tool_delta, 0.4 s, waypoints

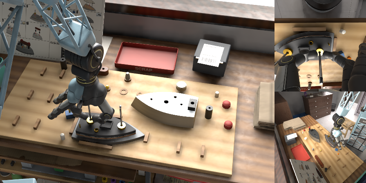R -167 1022 901, -4 100 2, -96 -4 27, 14, tips 0 -20 158, 30 119 162, 0 17 161, -30 126 155. Base. Camera 1088, -1 71 71, 100 2 0

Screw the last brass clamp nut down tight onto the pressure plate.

R502499504500504397499t500501500i500507494m500500500r500499501 B500500500
